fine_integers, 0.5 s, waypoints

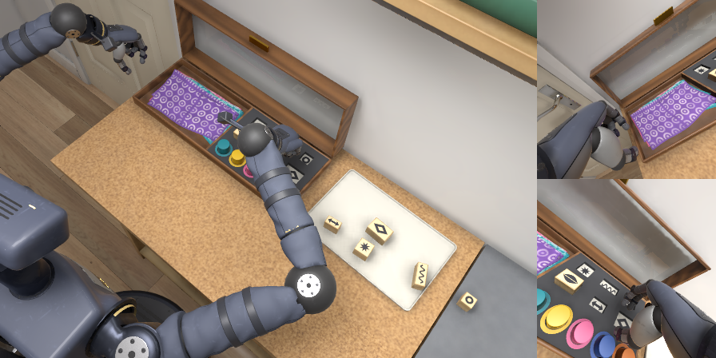R 610 -160 95, 0 0 -100, 100 -7 0, 36, tips 15 21 125, 24 73 126, 6 72 125, -10 40 66, -21 39 59. L 589 274 167, -1 -9 -100, -100 9 0, 19, tips 15 -23 124, 15 -70 126, 6 -43 74, -10 -41 66, -21 -39 60. Base. Camera 55 -492 1081, 43 27 -86, 57 -82 2
61026,-15984,9490,22949,21452,99,3617,1487,2133,12465,2409,7271,12554,637,7228,12520,-975,4013,6585,-2137,3874,5946,58866,27370,16748,20780,-22685,931,1880,1470,-2295,12435,1495,-7033,12563,617,-4315,7417,-1023,-4058,6596,-2105,-3941,5951,0,0,0

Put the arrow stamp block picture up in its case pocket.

56599,-35029,8079,22286,22111,-18,3676,1475,2147,12465,2411,7265,12556,639,7221,12523,-979,4005,6589,-2117,3876,5951,58864,27350,16758,20790,-22691,924,1832,1461,-2363,12447,1479,-7009,12561,614,-4334,7404,-1028,-4063,6615,-2141,-3913,5930,5,0,-1
